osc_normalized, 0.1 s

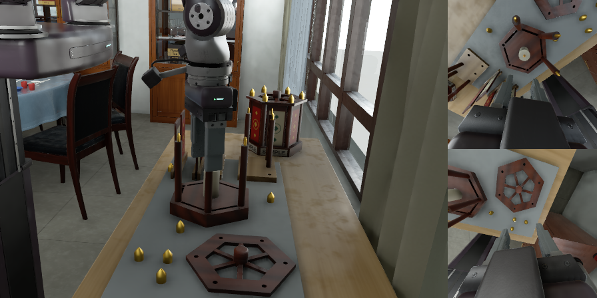R 432 -282 234, 1 0 -100, 44 -90 0, 58. L 403 4 236, -1 -1 -100, -79 -61 1, 40. Base. Camera 497 -927 471, -5 94 -32, 100 7 4

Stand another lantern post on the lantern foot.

[0.000, 0.000, 0.000, 0.000, 0.000, 0.000, -0.23, 0.082, 0.112, -0.005, -0.003, -0.002, -0.014, 0.15, 0.000, 0.000, 0.000]
